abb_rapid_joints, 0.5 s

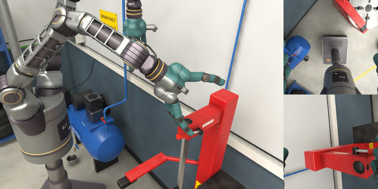R joints -35 52 -83 77 -95 -56 -89, 989 -304 1626, 73 21 -65, -53 -42 -74, 202, tips 0 -119 232, 37 117 235, 0 116 235, -37 117 235. L joints -21 22 2 81 -20 86 116, 647 93 1654, 0 0 -100, 0 -100 0, 202, tips 0 120 232, 37 -117 234, 0 -117 234, -37 -117 234. Torso joints 426. Camera 863 -1079 2112, -13 85 -50, 99 15 -1
T_ROB_R: MoveAbsJ [-35.4,52.3,-82.6,77.0,-95.3,-56.3,-89.1], vmax, fine, tool0;
T_ROB_R: g_MoveTo 201.7;
T_ROB_R: Set_thumb [0.0,-119.3,232.0];
T_ROB_R: Set_index [36.8,116.6,234.6];
T_ROB_R: Set_middle [0.0,116.5,234.5];
T_ROB_R: Set_ring [-36.8,116.7,234.6];
T_ROB_L: MoveAbsJ [-20.5,21.6,2.3,81.0,-19.5,85.5,115.6], vmax, fine, tool0;
T_ROB_L: g_MoveTo 201.7;
T_ROB_L: Set_thumb [0.0,119.6,231.8];
T_ROB_L: Set_index [36.8,-116.9,234.5];
T_ROB_L: Set_middle [0.0,-116.9,234.5];
T_ROB_L: Set_ring [-36.8,-116.9,234.5];
Set_torso [426.2];

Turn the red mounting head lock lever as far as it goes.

T_ROB_R: MoveAbsJ [-34.1,52.8,-78.8,83.2,-90.3,-53.0,-98.3], vmax, fine, tool0;
T_ROB_R: Set_thumb [0.0,-119.0,232.1];
T_ROB_R: Set_index [36.8,116.3,234.7];
T_ROB_R: Set_middle [0.0,118.1,233.9];
T_ROB_R: Set_ring [-36.9,117.1,234.2];
T_ROB_L: MoveAbsJ [-20.4,21.8,2.2,80.6,-19.4,85.7,115.5], vmax, fine, tool0;
